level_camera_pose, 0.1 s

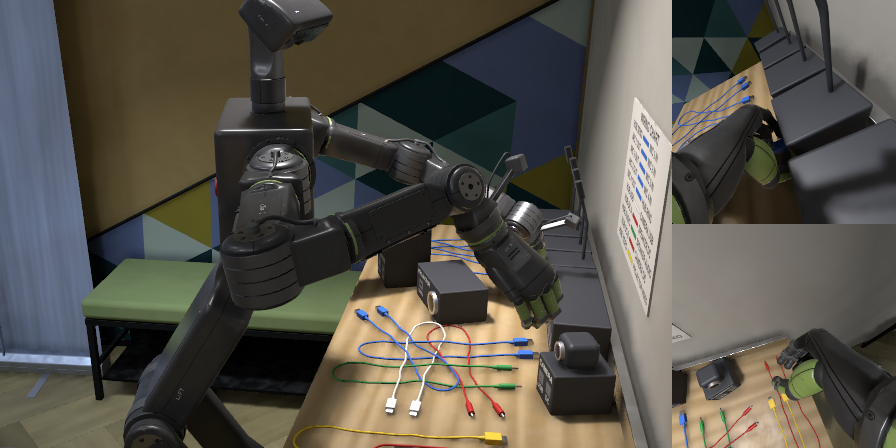R 290 505 1031, 26 84 47, 64 22 -74, 19, tips 15 30 124, 21 64 125, 4 64 125, -12 65 122, -27 67 109. L 479 763 1676, 23 97 -2, -16 2 -99, 12, tips 17 -28 107, 18 -67 108, 6 -44 67, -10 -40 59, -21 -39 54. Base. Camera 794, 0 35 94, 100 0 0
R572626508526584547564522426019t500500500i500500500m500500500r500500500l500500500 L620691669523597498484502401012t500500500i500500500m500500500r500500500l500500500 B500500500

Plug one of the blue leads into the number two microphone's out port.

R572626508526584547564522426020r500501500 L616691670522597498483502401011t500499499i500501500m500500506r499500503l500500501
